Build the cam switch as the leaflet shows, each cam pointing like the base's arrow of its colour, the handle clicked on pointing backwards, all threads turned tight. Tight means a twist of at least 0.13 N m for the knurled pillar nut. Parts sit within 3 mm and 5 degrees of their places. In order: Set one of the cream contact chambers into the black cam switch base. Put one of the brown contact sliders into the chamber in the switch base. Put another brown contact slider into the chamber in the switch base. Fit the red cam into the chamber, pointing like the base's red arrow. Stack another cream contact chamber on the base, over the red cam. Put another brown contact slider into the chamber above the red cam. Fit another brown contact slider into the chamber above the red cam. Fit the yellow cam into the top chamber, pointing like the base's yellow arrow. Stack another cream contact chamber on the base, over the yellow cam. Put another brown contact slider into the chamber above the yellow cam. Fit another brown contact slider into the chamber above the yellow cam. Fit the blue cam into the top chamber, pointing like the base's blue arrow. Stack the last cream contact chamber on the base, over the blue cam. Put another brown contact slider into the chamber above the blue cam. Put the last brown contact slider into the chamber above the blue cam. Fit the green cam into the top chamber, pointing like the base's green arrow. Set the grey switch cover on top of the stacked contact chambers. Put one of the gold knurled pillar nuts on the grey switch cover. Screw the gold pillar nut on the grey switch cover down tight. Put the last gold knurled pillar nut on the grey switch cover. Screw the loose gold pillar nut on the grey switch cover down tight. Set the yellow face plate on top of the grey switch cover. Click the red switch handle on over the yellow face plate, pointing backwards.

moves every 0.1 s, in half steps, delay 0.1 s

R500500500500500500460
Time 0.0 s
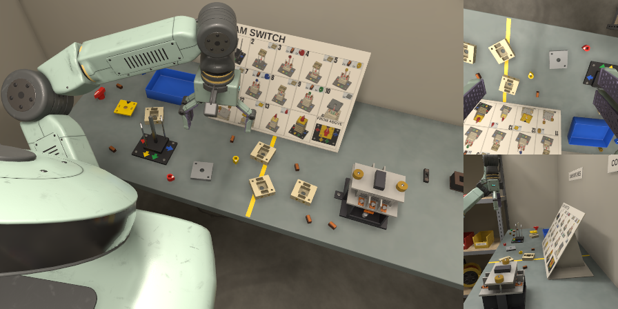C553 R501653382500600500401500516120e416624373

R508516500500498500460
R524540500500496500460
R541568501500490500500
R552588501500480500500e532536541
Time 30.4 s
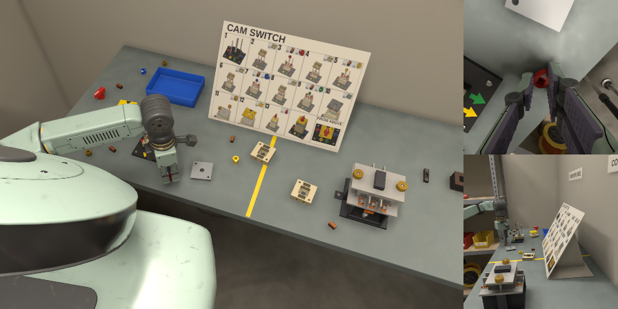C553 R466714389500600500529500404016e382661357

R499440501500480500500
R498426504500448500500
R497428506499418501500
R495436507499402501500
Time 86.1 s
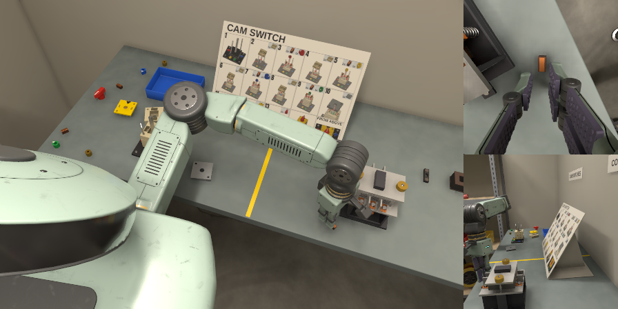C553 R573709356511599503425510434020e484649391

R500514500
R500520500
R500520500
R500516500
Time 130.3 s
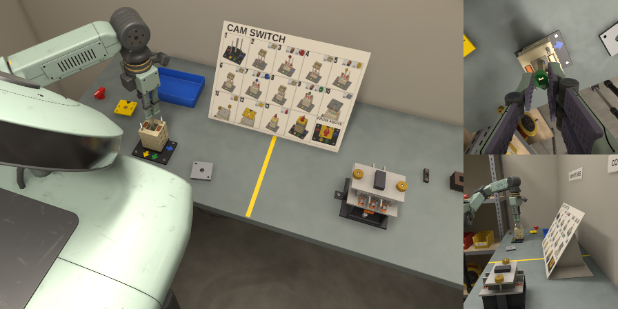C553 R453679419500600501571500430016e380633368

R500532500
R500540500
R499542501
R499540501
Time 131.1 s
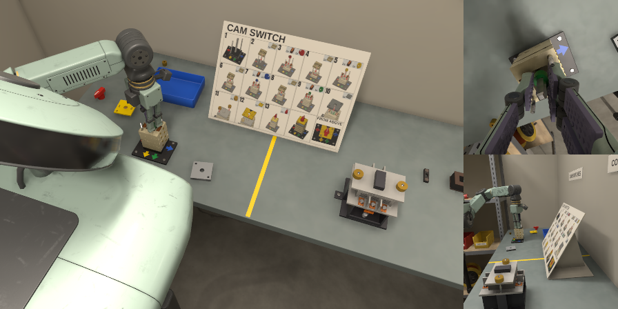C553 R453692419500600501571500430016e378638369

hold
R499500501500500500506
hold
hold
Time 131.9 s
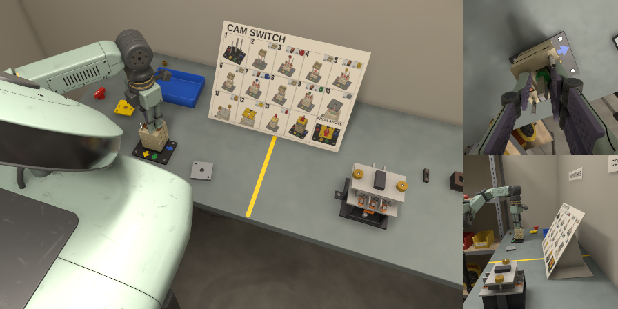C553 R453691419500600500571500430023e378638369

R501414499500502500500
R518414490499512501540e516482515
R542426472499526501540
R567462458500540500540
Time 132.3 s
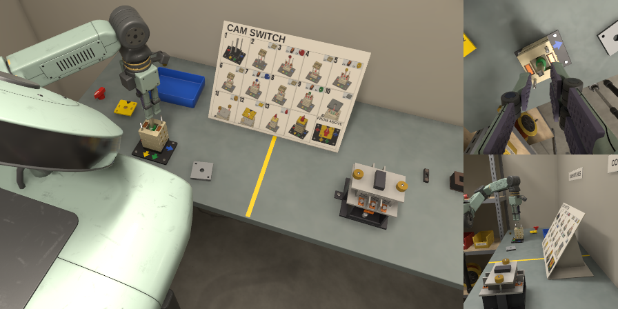C553 R454675418500600501569500428023e380633368

R581514449500550500540
R585558445497554500535
R585574445497554500500
R583580446499554499500
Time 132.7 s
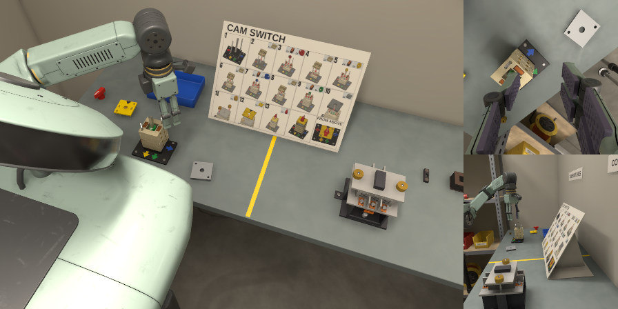C553 R469675408500600500543501410054e386633378

R575584451501554499500
R562596458500552500500
R545604470499546499500
R531600480499534499500
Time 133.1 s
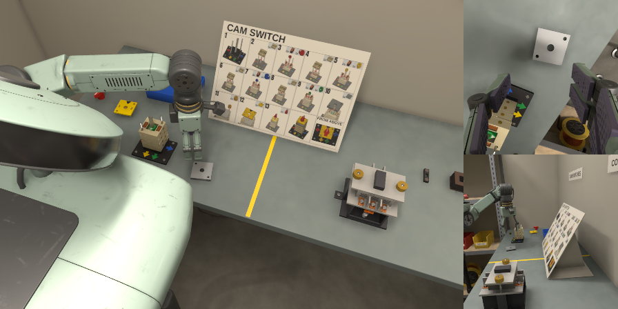C553 R484693398499600501506501400072e395639392

R515580489500518497500
R504550496500506497500
R500522500
R500504500500500500500
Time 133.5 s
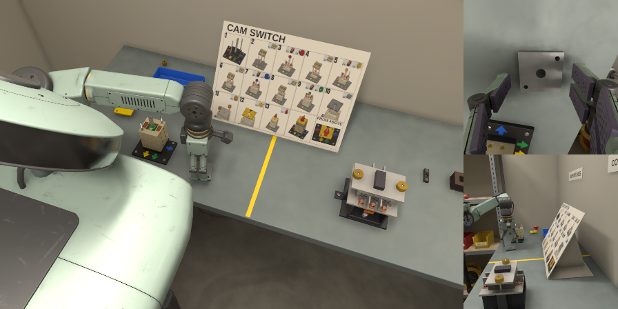C553 R488710395500600500490500401072e398647398

R500500500
hold
R500506500
R500514500
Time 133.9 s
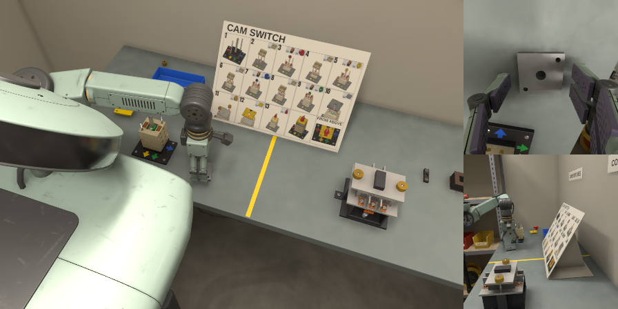C553 R488710395500600500490500401072e398647398

R500520500
R500520500
R500514500
R500508500
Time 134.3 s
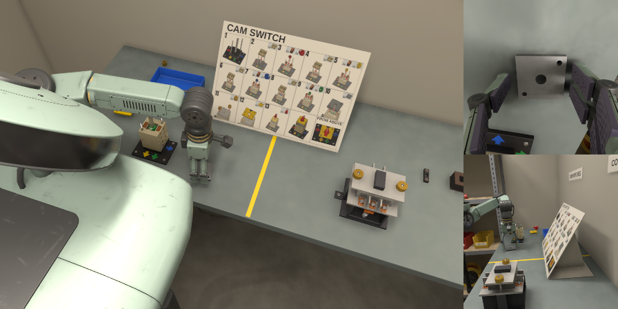C553 R488714395500600500490500401072e398648398

R500504500500500500482
hold
hold
hold
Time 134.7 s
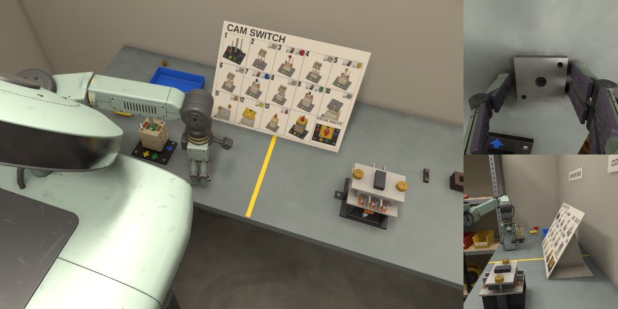C553 R488715395500600500490500401067e398649399

hold
hold
R500484500
R500458500500498500500
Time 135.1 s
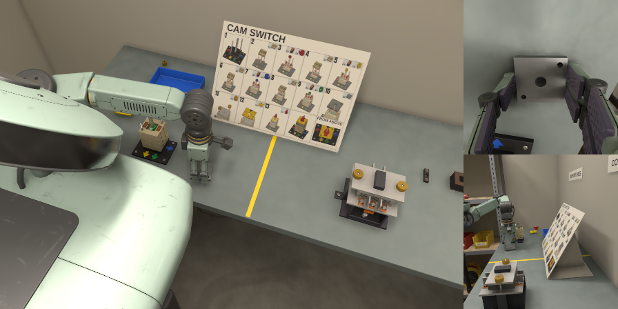C553 R488715395500600500490500401057e398649399

R497428503500484500500
R493404507500464500500
R485392511500444500500
R475390517500428500500e482460465
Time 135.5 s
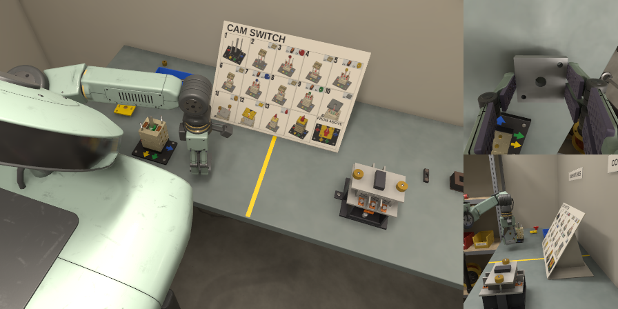C553 R488702396500600500502500400057e397642395

R458400528500418500500e472476460
R437414541499414501500
R419436551499414501500
R411460559499414501500
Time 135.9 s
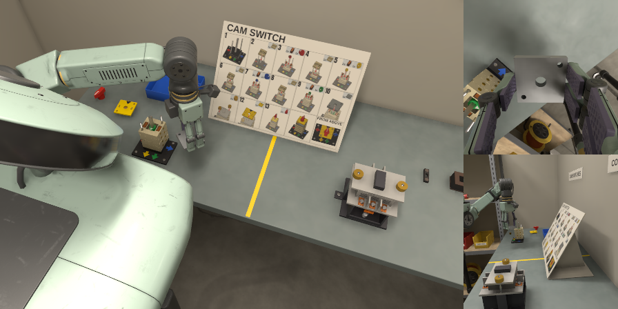C553 R480681401500600500553500415057e391635386

R405478562500420500500
R403490563501430501500e460506444
R418504552501448501500e469518466
R443522538501472501500
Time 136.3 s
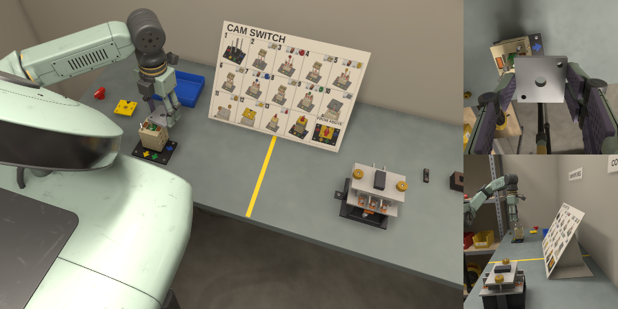C553 R461675413501600500590499456057e382632372

R471526521501490501500
R488516508
hold
hold
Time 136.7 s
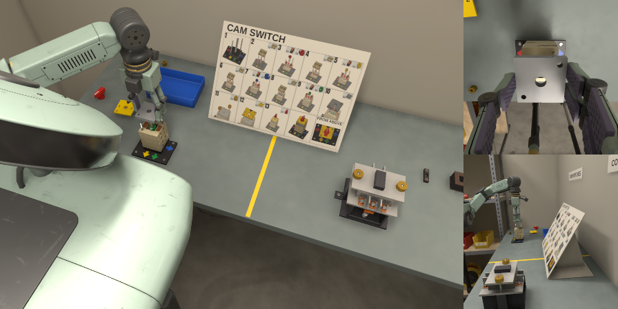C553 R453679419500600500595500468057e379636369

hold
R501508499
R501518499
R501522499
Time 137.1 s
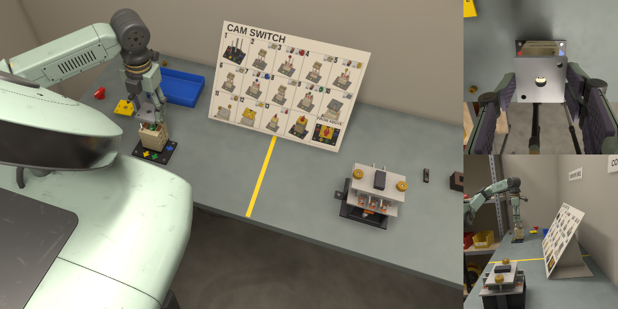C553 R453680418500600500595500468057e379636369

R500524500
R500524500
R500526500
R500530500
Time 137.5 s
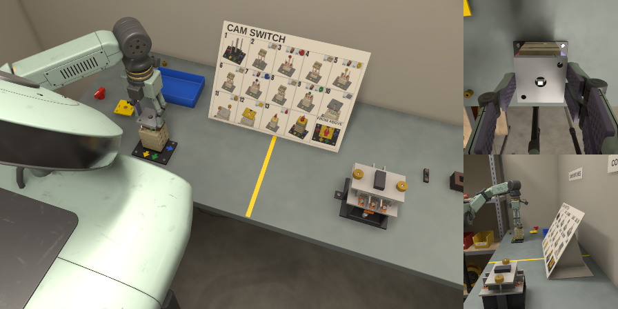C553 R453685418500600500595500468057e378638369

R500536500
R500530500
R500518500
R500508500
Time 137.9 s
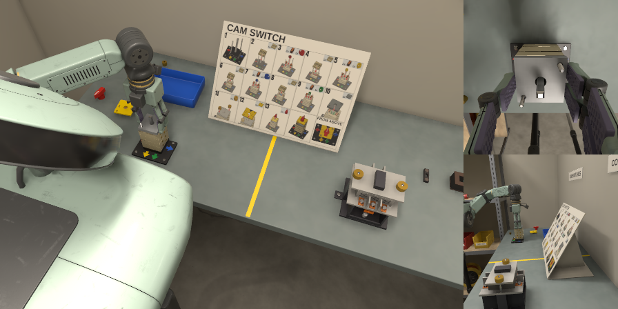C553 R453691418500600500595500468057e377640370

hold
R500500500
hold
R500500500500500500510
R500500500500500500509
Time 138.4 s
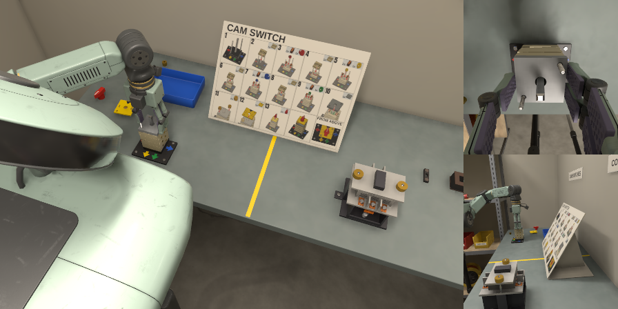C553 R453692418500600500595500468058e377641370

hold
hold
R500496500
R500470500
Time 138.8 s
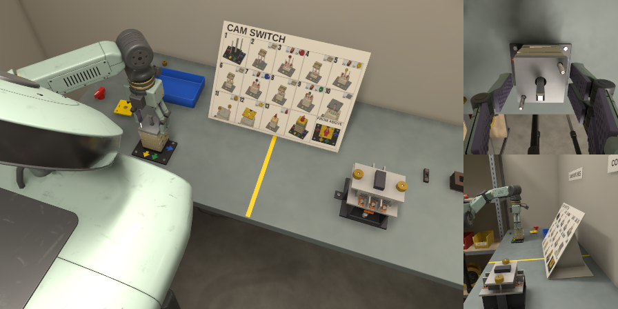C553 R453692418500600500595500468067e377641370

R500440500
R497412500
R487404498500500500461
R455420492
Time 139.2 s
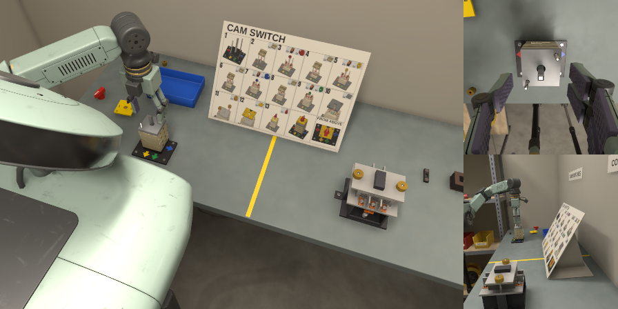C553 R453679418500600501595500468066e379636369

R420448486
R395498482
R389540482499500501500e455540417
R388566480e460536404
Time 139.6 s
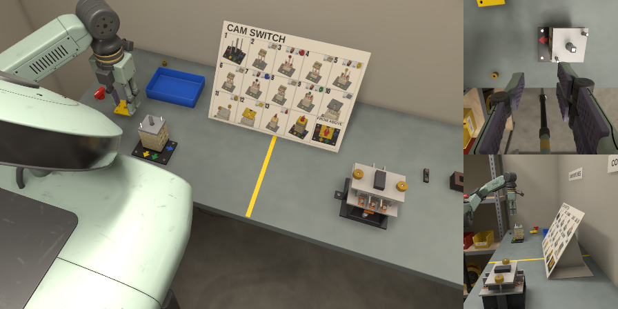C553 R436672416501600501595500468035e374637359

R392568482e471520399
R398572482e479518405
R405580484
R421598485
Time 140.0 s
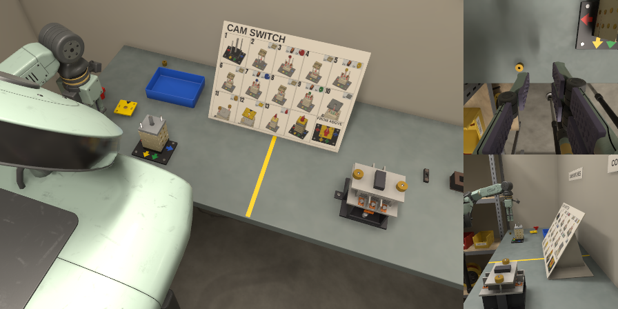C553 R414686412500600500595500468028e367643339

R445604490
R471592494
R487572498
R497538500
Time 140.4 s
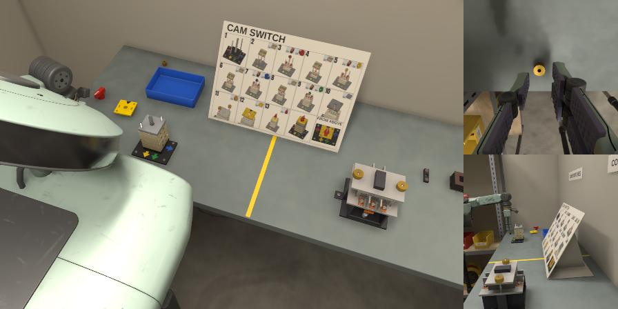C553 R404706410500600500595500468028e364654330

hold
hold
hold
R499510501
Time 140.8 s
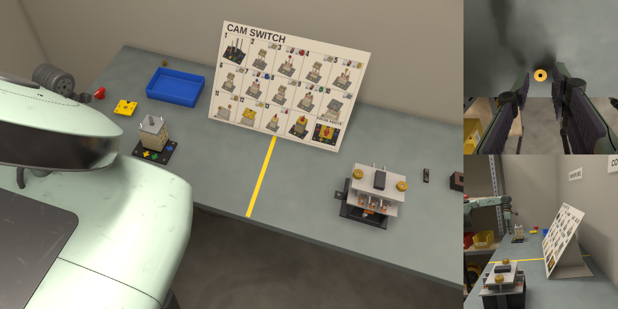C553 R404709410500600500595500468028e363657330

R499518501
R499522501
R500518500
R500512500
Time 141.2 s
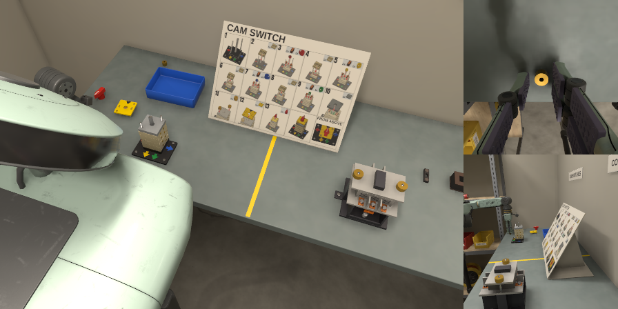C553 R404713410500600500595500468028e363658330

R500506500500500500485
hold
hold
hold
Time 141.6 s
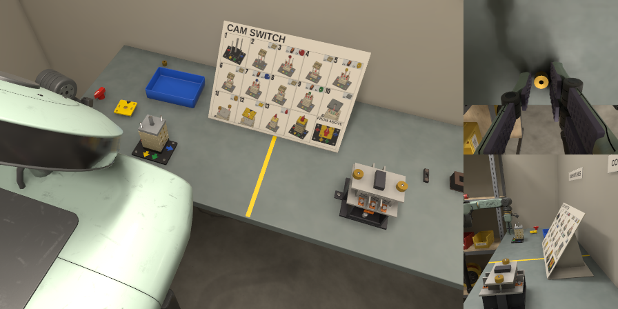C553 R404714410500600500595500468019e363659330

hold
hold
R500494500
R501466501
R504432502500498500500
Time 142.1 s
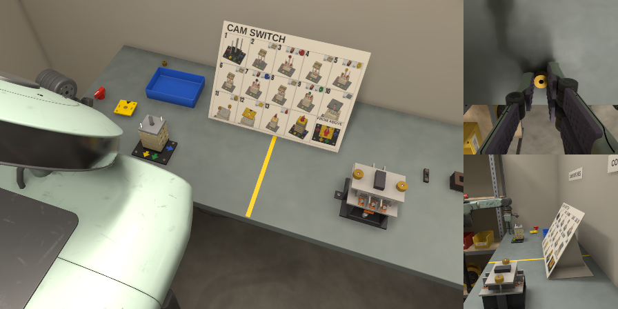C553 R404714410500600500595500468015e363659330

R515400502500494500500
R529382506500488500500
R557384513500484500500
R583400517500482500500
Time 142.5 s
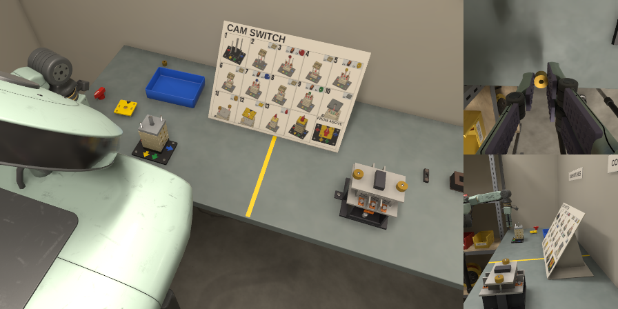C553 R407695411500600500596500472015e365649332

R606426522499482499500
R620448526499482499500e533452594
R626462529500482500500e534472607
R627468528500484500500e539490618
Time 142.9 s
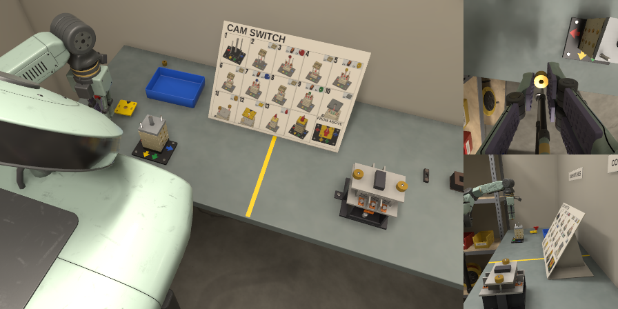C553 R427679415500600500599500484015e371635346

R630474528500484500500e546506628
R623490526500486497500e554506616
R590518519e541504576
R550536511501496499500e521506538
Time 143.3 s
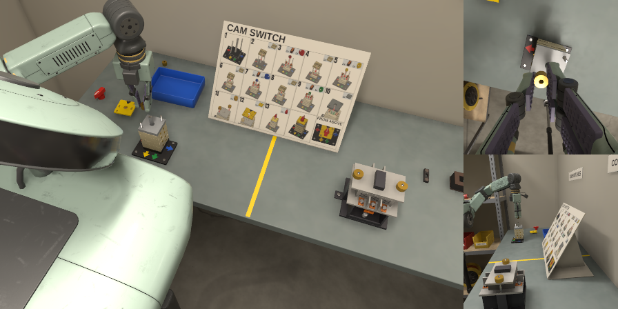C553 R453674421499600500600501495015e381634371

R520532504
hold
hold
hold
